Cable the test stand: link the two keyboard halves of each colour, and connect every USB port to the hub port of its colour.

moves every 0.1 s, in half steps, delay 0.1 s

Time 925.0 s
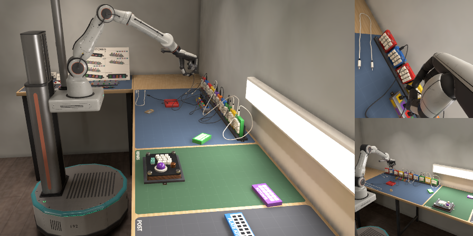C521 R523623777524596484583488555000t524553655i526578656m509564589r485561579l469559572e393520735

R511502495485478474500
R509502495485482478500
R509502495488486481500
R507500495490490485500t503516490i502490495
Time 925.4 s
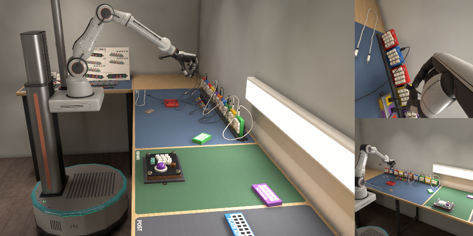C521 R527623775543587478570482569000t524553655i526578656m509564589r485561579l469559572e392520735

R506500497488492485500t502512492i501493497l500501499
R508502497484490482500t502508494i500497499r500500499
R511504495479488476500
R515504492477488475500l501500500
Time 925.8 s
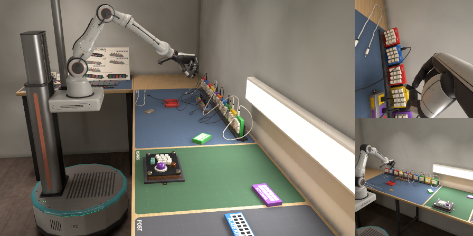C521 R530624775556579474562481576000t524553655i526578656m509564589r485561579l468560571e392520735

R515504494477488475500
R517506494475490475500
R517506494473492475500
R519508494473492477500t502510495i501495499l501499501
